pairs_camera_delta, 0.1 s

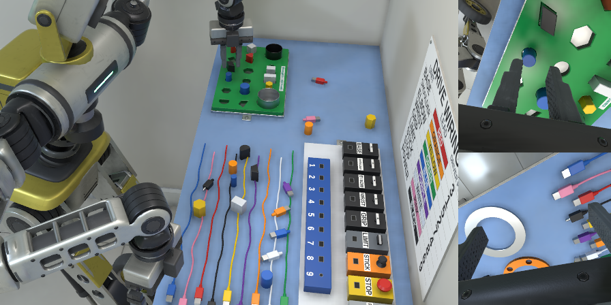R -119 233 942, 0 72 69, 36 -64 68, 110. L 5 -249 1529, 0 72 69, 99 -8 8, 27. Base. Camera 1800, 0 -72 -69

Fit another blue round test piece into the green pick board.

L: position x=+1 y=+42 z=-46 rotation rx=+0.0 ry=+7.5 rz=+7.2 | base forward=+0 left=+0 turn_left=+0.0
